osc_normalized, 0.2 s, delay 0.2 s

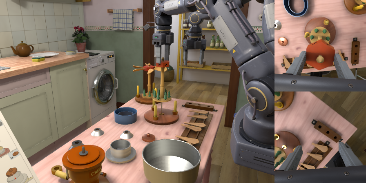R 459 -254 253, 0 0 -100, -68 -74 0, 78. L 528 -38 295, 0 0 -100, -6 -100 0, 59. Base. Camera 41 907 482, 53 -79 -31, -83 -55 -1

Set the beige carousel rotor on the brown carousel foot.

[0.000, 0.000, 0.000, 0.000, 0.000, 0.000, -0.42, -0.005, 0.003, -0.053, 0.000, 0.000, 0.000, 0.10, 0.000, 0.000, 0.000]
